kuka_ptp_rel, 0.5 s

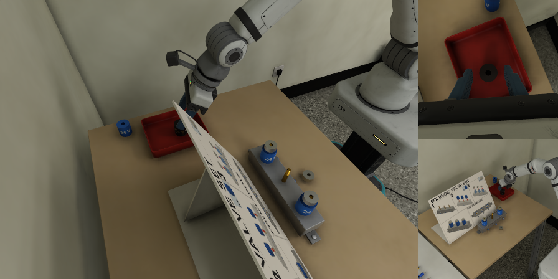R joints 9 34 95 -12 22 -160, 721 -128 65, 46 -16 -87, -32 -95 0, 52. Torso joints 408. Base. Camera 854 316 514, -28 -58 -76, -90 43 1

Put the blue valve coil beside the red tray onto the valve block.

PTP_REL {A1 1.14, A2 10.57, A3 -22.10, A4 1.04, A5 12.87, A6 1.74}
GRIP(59.7)
